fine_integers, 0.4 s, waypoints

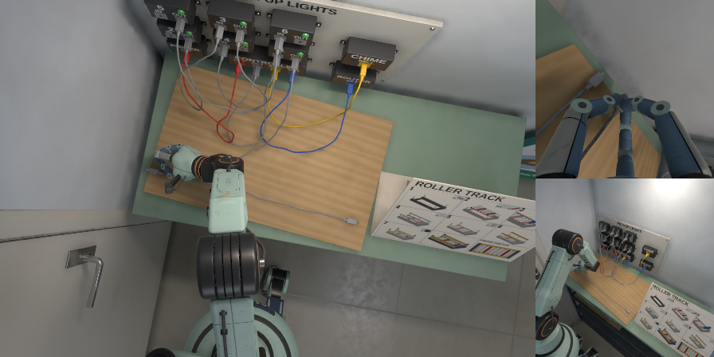R 444 322 928, 11 83 -54, 89 16 42, 5, tips 0 -14 146, 2 1 140, -12 8 146. Base. Camera 347 27 2015, 8 -1 -100, 17 -98 2
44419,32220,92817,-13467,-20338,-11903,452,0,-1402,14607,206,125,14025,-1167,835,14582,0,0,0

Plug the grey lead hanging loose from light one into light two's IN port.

46200,31783,98999,-16281,-18425,-12727,0,0,49,13857,-73,31,13823,126,-969,13485,10,-1,0
